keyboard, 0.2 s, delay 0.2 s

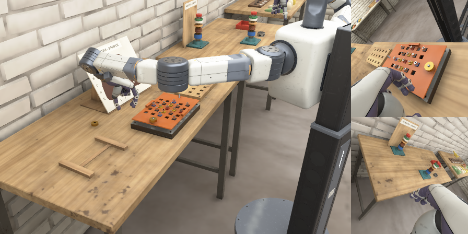R 514 398 1739, 0 100 0, -24 0 97, 96, tips 15 -12 123, 21 106 124, 4 106 125, -13 107 122, -28 104 102. L -189 620 1189, 0 100 0, -87 0 -49, 42, tips 15 -18 124, 24 -75 125, 6 -75 125, -10 -40 66, -21 -39 60. Base. Camera 726, 0 49 87, 100 0 0

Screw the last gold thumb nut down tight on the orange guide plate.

L> a26 w5 q14
